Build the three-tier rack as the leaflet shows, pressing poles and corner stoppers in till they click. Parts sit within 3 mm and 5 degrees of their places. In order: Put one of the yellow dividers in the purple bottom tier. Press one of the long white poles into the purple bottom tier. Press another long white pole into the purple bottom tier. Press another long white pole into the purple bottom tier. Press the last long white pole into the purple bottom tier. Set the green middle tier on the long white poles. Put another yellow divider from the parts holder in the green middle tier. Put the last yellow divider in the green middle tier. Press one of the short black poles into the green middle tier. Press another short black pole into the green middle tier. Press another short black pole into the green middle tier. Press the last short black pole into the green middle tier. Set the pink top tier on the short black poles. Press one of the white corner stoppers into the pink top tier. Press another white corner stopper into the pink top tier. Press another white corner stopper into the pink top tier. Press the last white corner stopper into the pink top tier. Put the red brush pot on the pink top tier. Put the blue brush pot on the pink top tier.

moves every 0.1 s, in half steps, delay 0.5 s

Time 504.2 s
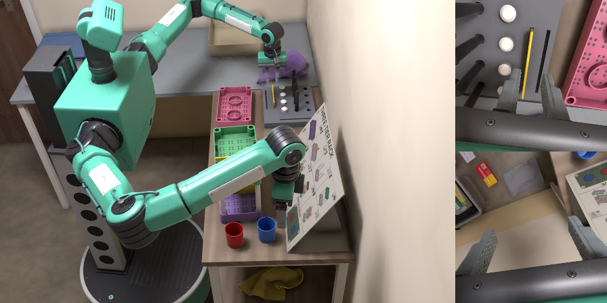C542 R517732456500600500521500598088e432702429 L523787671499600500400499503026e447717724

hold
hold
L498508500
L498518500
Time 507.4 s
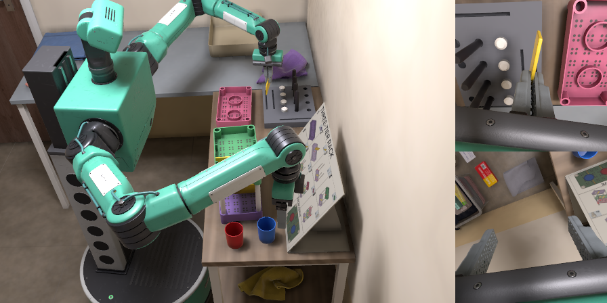C542 R517732456500600500521500598088e432701429 L516769652500600500404500528003e452709719

L463468399498538500500e551464439
L462470401498538500500e550466434
L462472401500538500500
L462474401500538500500
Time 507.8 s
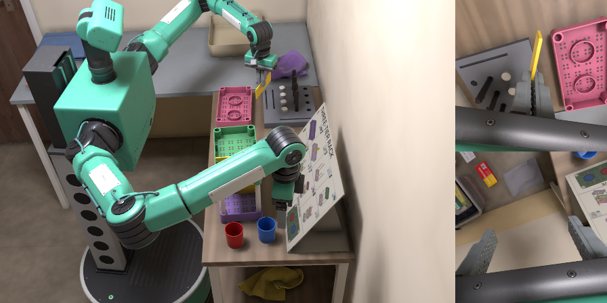C542 R517732456500600500521500598088e432701429 L509761632499600501414499552003e462703710

L462474401500536500500
L462474401498536502500
L462476401498538500500e540474412
L462478401498538500500e536476407
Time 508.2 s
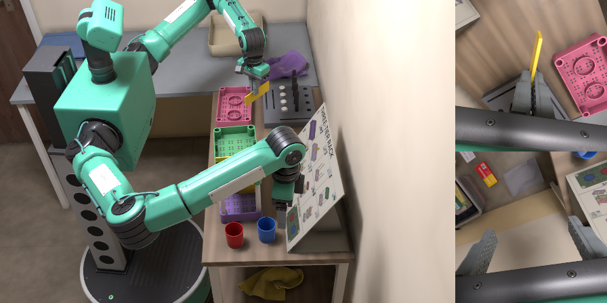C542 R517732455500600500521500598088e432701429 L501755611500600501432499573003e472695697

L462480401500538500500e533478405
L462484401500538500500e532486400
L462488403498536500500e527492401
L466498414498530500500e521496412
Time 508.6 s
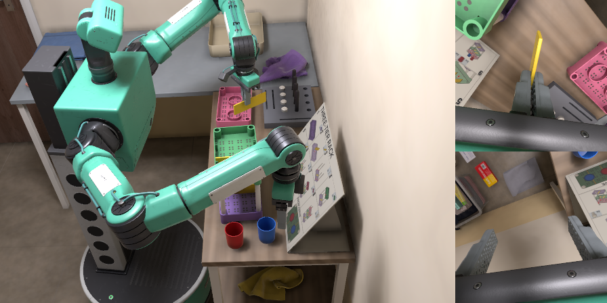C542 R517732455500600500521500598088e432701429 L494750590499600501454499589003e481689680

L473508430498524500500
L482516456500514500500
L491518482500508500500
L496512497
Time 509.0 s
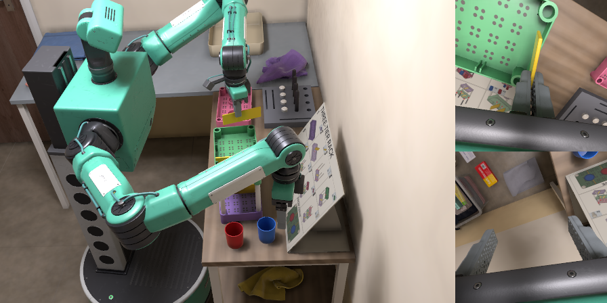C542 R517733455500600500521500598088e432701429 L486747569500600501480499598003e487685659

hold
hold
hold
L498500502
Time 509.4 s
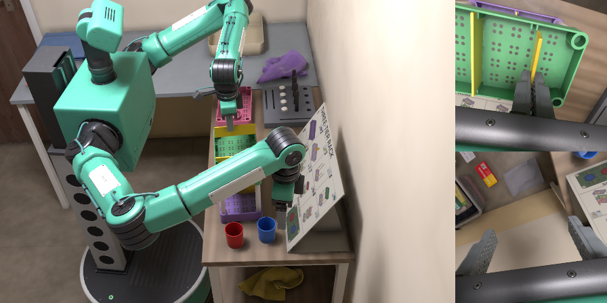C542 R517733455500600500521500598088e432701429 L482749556500600501494499600003e490686648

L497506504
L499514506498500500500
L499516506
L499512506
